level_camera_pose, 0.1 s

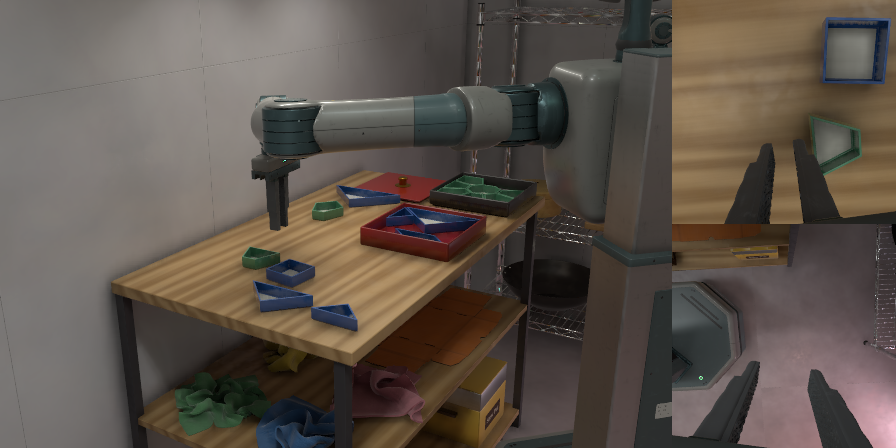R 795 409 1881, 0 100 0, 69 0 72, 52. L -138 553 1621, 1 100 0, -49 1 -87, 21. Base. Camera 637, 0 33 95, 100 1 0
R699602720500600500569500572052 L465638655501600500451501413021 B500500500

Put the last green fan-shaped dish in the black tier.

L456639646500600500449500414021
